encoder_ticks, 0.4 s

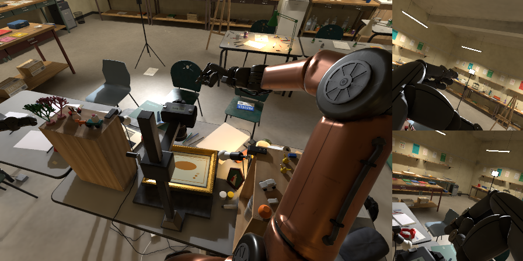R joints 44 15 17 101 81 38 -85, 553 -333 1545, 46 59 -66, 88 -18 44, 0, tips 18 37 67, 15 40 105, 5 37 62, -8 34 56. L joints -37 -28 -17 141 -20 -22 61, 371 87 1736, 46 -88 -10, -84 -40 -38, 81, tips 13 10 103, 18 -89 104, 3 -89 105, -11 -90 102. Torso joints 501. Camera 51 -40 1892, 61 -35 -71, -49 -87 0
2552,2222,2240,3192,2973,2483,1086,0,18,37,67,15,40,105,5,37,62,-8,34,56,1629,1724,1855,3650,1826,1795,2743,81,13,10,103,18,-89,104,3,-89,105,-11,-90,102,501

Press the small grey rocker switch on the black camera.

2455,2339,2247,3087,2855,2393,1008,0,18,37,67,15,40,105,5,37,63,-8,33,56,1628,1723,1854,3650,1825,1795,2744,81,13,10,103,18,-89,104,3,-89,105,-11,-90,102,501
